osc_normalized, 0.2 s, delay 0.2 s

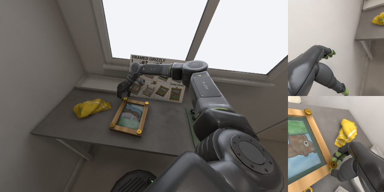R 545 -237 49, -1 -1 -100, 21 98 -1, 16, tips 14 29 124, 23 61 125, 5 58 125, -10 43 56, -22 42 51. L 299 406 348, 0 0 -100, -100 0 0, 96, tips 15 12 123, 21 -106 124, 4 -106 125, -13 -107 122, -28 -104 102. Base. Head -36 41. Camera 109 -50 542, 55 -45 -71, -59 -81 6

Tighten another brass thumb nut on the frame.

[-0.004, 0.006, -0.001, 0.000, 0.000, -0.032, 0.99, 0.000, 0.000, 0.000, 0.000, 0.000, 0.000, 0.000, 0.000, 0.000, 0.000, 0.000, 0.000, 0.000, 0.000, 0.000, -0.002, 0.000, 0.001, 0.000, 0.000, 0.000, -1.00, 0.000, 0.000, 0.000, 0.000, 0.000, 0.000, 0.000, 0.000, 0.000, 0.000, 0.000, 0.000, 0.000, 0.000, 0.000, 0.000, 0.000, 0.000, 0.000, 0.000]
